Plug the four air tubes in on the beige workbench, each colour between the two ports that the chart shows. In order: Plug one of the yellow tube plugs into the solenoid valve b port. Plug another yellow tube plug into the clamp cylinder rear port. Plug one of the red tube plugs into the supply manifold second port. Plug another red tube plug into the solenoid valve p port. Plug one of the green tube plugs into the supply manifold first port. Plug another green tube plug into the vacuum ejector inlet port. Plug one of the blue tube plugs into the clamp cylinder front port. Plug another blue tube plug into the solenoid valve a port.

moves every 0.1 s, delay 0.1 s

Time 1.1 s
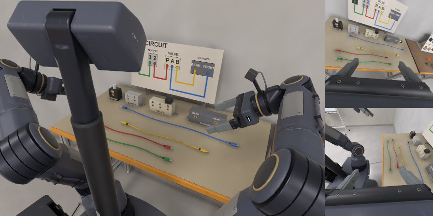C533 R535599387423555533538497592110e544567298 L424596423559557558580471447110e434577327

hold
B501503501
B502511503
B504522507
B507534511
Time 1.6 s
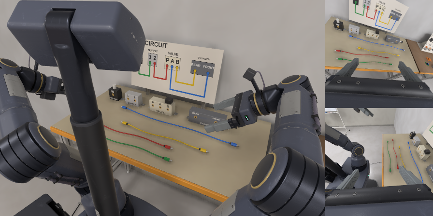C533 R534599389423554533538497593110e543567300 L422596425558557558580472447110e432577328

B509544514
B510551515
B511557517
B512562519
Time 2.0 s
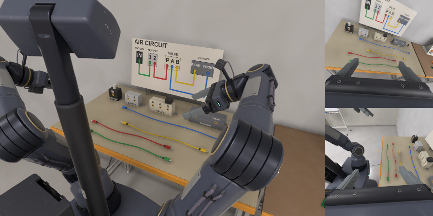C533 R515599409422555529533497594110e528567321 L401596440556557561583471451110e416577345

B512566521
B512566521
B512565520
L499500500 B511560518
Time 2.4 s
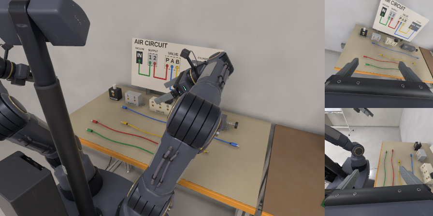C533 R490599434420555524527497596110e509567346 L374596457552557564585471457110e396577362

B510554517
B510548515
B508538512
B506529509
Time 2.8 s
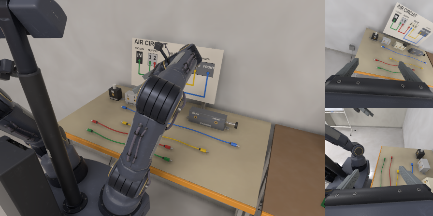C533 R471599450419555521523497597110e494567364 L355596469549557566587471460110e380577375

B503518506
hold
hold
hold
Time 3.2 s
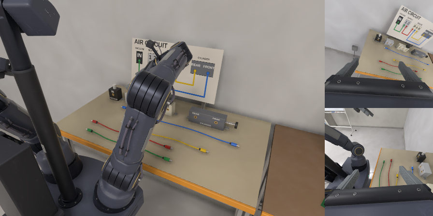C533 R467599453419555520522497598110e491567367 L350596470548557567588471461110e377577377

hold
R499500501500500500460 L499501501500500500460
R503503500499500498460 L504503501500502502460
R507507499498501496460 L510506501499505505460
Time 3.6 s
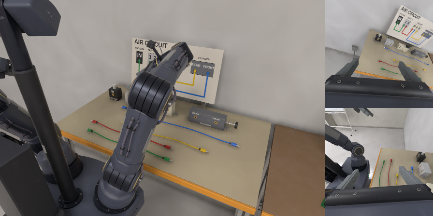C533 R467599453419555520522497598110e491567367 L351597470548557567588472461110e377577377

R510511499498502494460 L516511502499508508500
R513514499497502491460 L521515503499510510500
R516517498496502490460 L525518504498512511460
R519519498495502489460 L528519506498513512460
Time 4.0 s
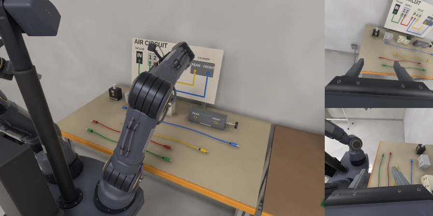C533 R472604453426564519524499597061e491567367 L359602471548564560585482450074e377577376

R520521498495502488474 L530521506498513513461
R521521499496502488500 L531522506498513513500
R522523498496502488500 L532523506498514513500
R521523498495502489500 L532523506498514513500
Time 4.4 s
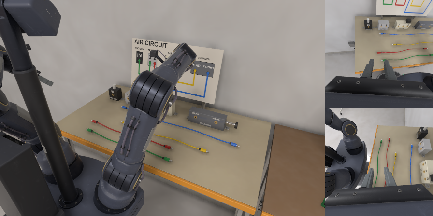C533 R482613452438577517527501596028e491567368 L372611474546575548576496435028e377577376

R522523498495502489500 L533524506498513513500
R523522498496502488500 L533523507499513513500
R523522498496502488500 L533523507499513513500
R522522497495502488500 L532523507498513513500
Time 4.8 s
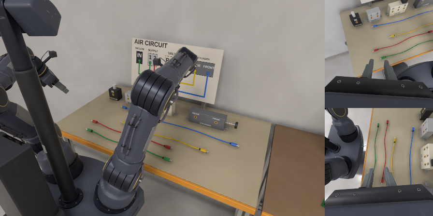C533 R493624451454588512531503595028e492567371 L388623478536586536559509419028e376575379

R523523497495502488500 L532523507498513513500
R522522498496502488500 L532522507498514512500
R522521498496503489500 L532522507498514512500
R523521497495503489500 L532522507498513513500
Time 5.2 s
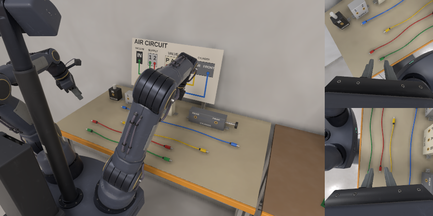C533 R501633450469595508534503594028e493567373 L401632481527592527541515410028e375571386

R523522497495502488500 L532522508499513513500
R523522497496502488500 L532522508499513512500
R522520497496502488500 L531521508498513512500
R523521497495502488500 L532521508498513513500
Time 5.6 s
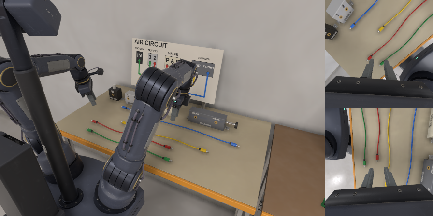C533 R513644449487599501538504592028e495567377 L417643484510597520516518403028e379565404

R522520498496502489500 L531520509499513512500
R522520497496502489500 L531520509499513512500
R522520496496502488500 L531520508498513512500
R522520497496502488500 L531521508498513513500
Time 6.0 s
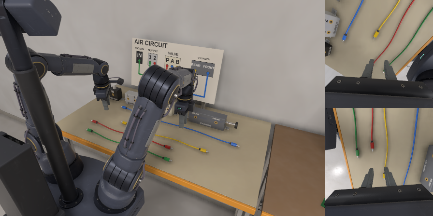C533 R522652448502600495541503591028e496568381 L429651488497598517496517402028e392564413

R522519497495503488500 L531521509498513512500
R522519496495503488500 L530521509498513512500
R521520497496502489500 L528522509498513512500
R520521496496502489500 L524522508498514513500
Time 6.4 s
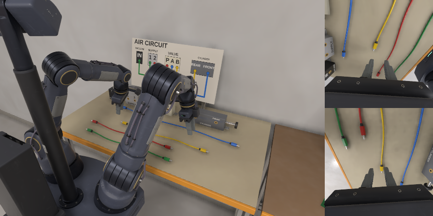C533 R532661447519598488545502589028e497569387 L442661492481597516474511404028e414571420

R518521496496502489500 L517522508498513512500
R514518496497501490500 L508521507499511510500
R509515496497501492500 L500517505499509508500
R506511496498501495500 L496511503499506505500
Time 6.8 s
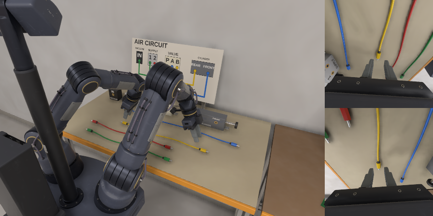C533 R539670446532593482547501588028e499571394 L449670495467592518456502410028e429581424

R503506497499500497500 L497506501
R500501498
hold
L498499500
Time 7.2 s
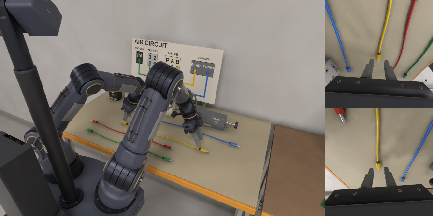C533 R541673445536591481548500588028e499572397 L448673496465592519452500412028e432583425

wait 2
R498499500 L498499500
hold
L498499499
R498499499 L498499499
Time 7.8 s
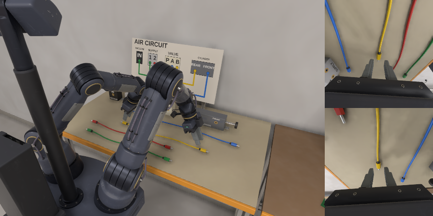C533 R541673445536591481548500588028e499572397 L448673496465592519452500412028e431583425

hold
hold
R501503499500501500500 L497504501
R502508497 L496509502e502502505
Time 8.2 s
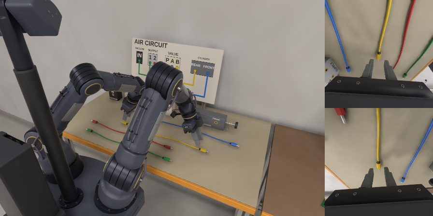C533 R541673445536591480548500588028e499572397 L448673496465592519452500412028e431583425

R504513496 L494514502e504503506
R505515495 L493516503e505505506
R506516495 L493516502e506506506
R505515496 L493515503e505506505
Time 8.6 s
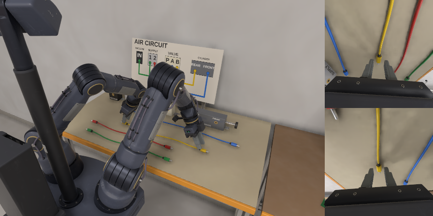C533 R543679443535591480548500587028e500573400 L446679497465592519452500412028e433584427

R503511497 L494511502e504504505
R501507498 L495507501500499500500e503503504
L498503500e502501502
R499500499
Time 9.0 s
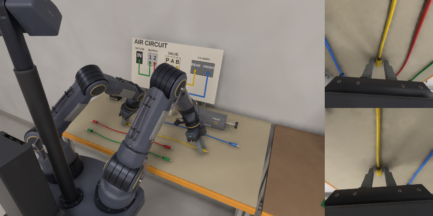C533 R545683442535591480548500588028e502575402 L444683498464592519453500412028e434586429

hold
R499499499500500500472 L498499500500500500472
R499499500
hold
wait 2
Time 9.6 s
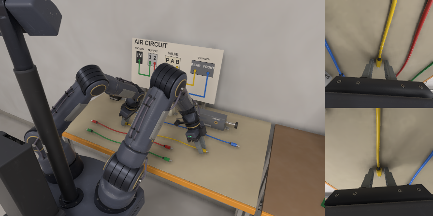C533 R545683442535591480548500588028e502575402 L444684498464592519453500412028e434586429

hold
hold
hold
R499492499500499499500 L499493499501502500500
R499485499501497499500 L500486499501504500500
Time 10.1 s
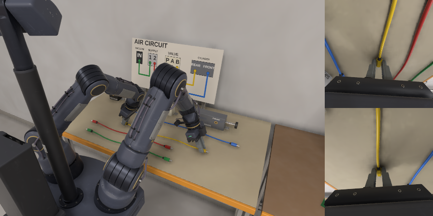C533 R545683442535591480548500588014e502575402 L444684498464592519453500412015e434586429

R498477500501493499500 L501478499501507499500
R498473501501490500500 L502474499501510499500
R499473502501486500500 L503474498501513499500
R499476503502484499500 L505477498501515499500e480485493
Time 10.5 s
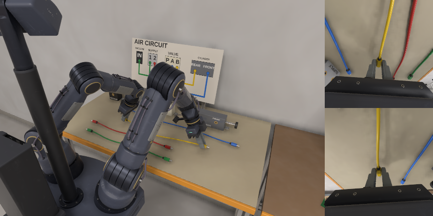C533 R545675442538591485540499592014e500571395 L445675498467592523444501417015e430582425

R498482504502483499500 L508482499502517498500e481486495
R498487506503481499500 L510487500502519498500e483489496
R498493508503481500500 L511493500502518498500
R497496509502481500500 L513497500502518498500
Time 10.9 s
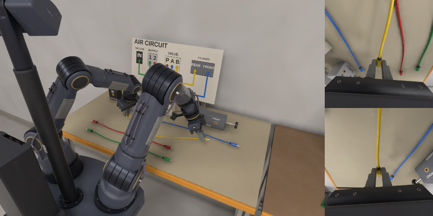C533 R544667445541591498515495599014e497569385 L448667497476591533425504434015e422576422

R496498511502481500500 L516499501501518498500
R496499513503482500500 L517499502501518498500
R495499516503482500500 L519499502501519497500e497497502
R494499517503481501500 L520499502501519497500e498498502
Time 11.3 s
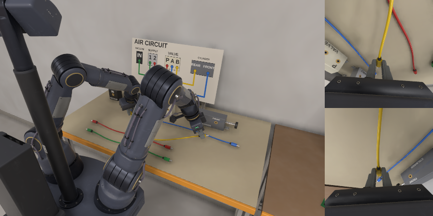C533 R544666449539591513487492599014e497569382 L455667498488591539410508456015e418574423

R493499518502481501500 L523500502501518497500e500500505
R493499521502481501500 L525500503500518497500e503502506
R493499523502481501500 L526499504500518497500e506504505
R492499524503481501500 L529499505500519497500e508505506
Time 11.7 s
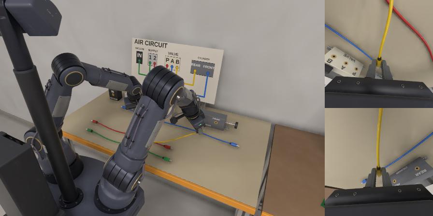C533 R541667458532591526460489591014e498569382 L466667499503591541402511482015e419574424

R491499525503482501500 L530499505500518497500e509506508
R491499528502481501500 L532499505500518497500e510507511
R491500530502481502500 L533500506500519497500e511508514
R490502531502481502500 L534502507500519497500e513510516
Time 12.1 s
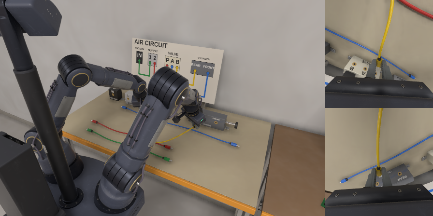C533 R538667471520590538434484573014e504572387 L481667502519591538402515513015e424578429

R491506531502482502500 L533506509500518497500e515513519
R494511530502483501500 L531511510499516498500e516516521
R497513525501486501500 L525513511499513498500e515516520
R499513520501489501500 L518513511499511498500e513514517
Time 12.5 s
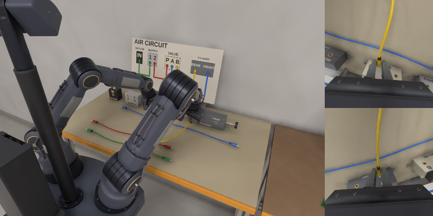C533 R535670482509590543419481556014e510577392 L494670505530590532408518535015e429582435

R501509514501493501500 L510509509500507498500e509511512
R502506508 L504505506500504499500e506508508
R500502504500499500500 L501502503
hold
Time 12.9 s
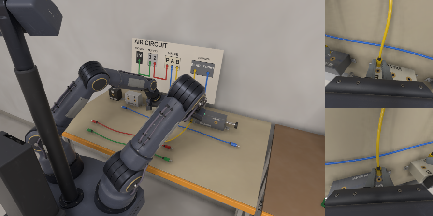C533 R536675489502590544414479546014e516582398 L500675510535590527413520545015e433587440

hold
R499499499
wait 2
R501499501 L499499502
R502499502 L500498504e504504500
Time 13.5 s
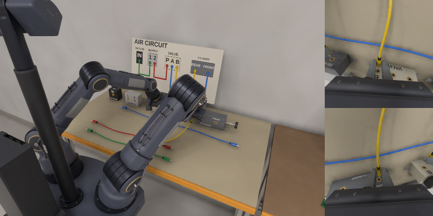C533 R536675490502590544413480546014e516583398 L500675510535590527413520545015e433587440

R503500503 L500498505e506506499
R503499503 L500498504e506506500
R502499504 L500499505e505506501
R501499504 L501499505e506506501
